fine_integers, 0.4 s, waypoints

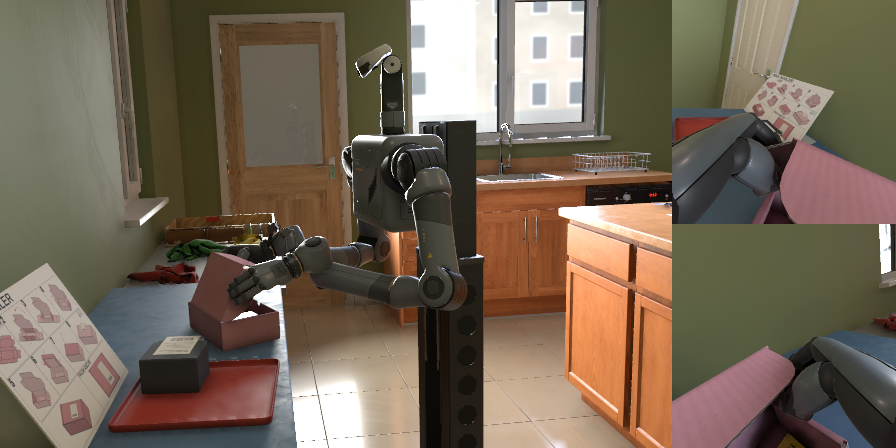R 521 -117 940, 72 43 -55, 60 -78 18, 3, tips 19 37 122, 25 62 126, 6 52 122, -14 58 120. L 511 94 945, 74 -40 -54, -56 -81 -18, 0, tips 16 -41 121, 24 -53 124, 6 -60 125, -14 -66 121. Base. Camera 720 1641 1351, -29 -94 -16, -95 30 -4
52115,-11659,94031,-24525,-9645,-14103,302,1916,3746,12248,2479,6157,12579,560,5239,12247,-1361,5844,12012,51065,9428,94470,24801,-9074,14378,0,1580,-4097,12124,2403,-5298,12382,560,-5976,12470,-1424,-6558,12117,0,0,0

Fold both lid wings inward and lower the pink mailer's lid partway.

50351,-11680,90825,-23334,-10498,-16049,0,1630,4269,12121,2327,4763,12127,560,5254,12247,-1372,5893,12040,49361,9475,90584,23696,-9828,16227,2,1798,-4630,11917,2408,-4851,12193,560,-5370,12277,-1448,-6441,12083,-1,1,-3
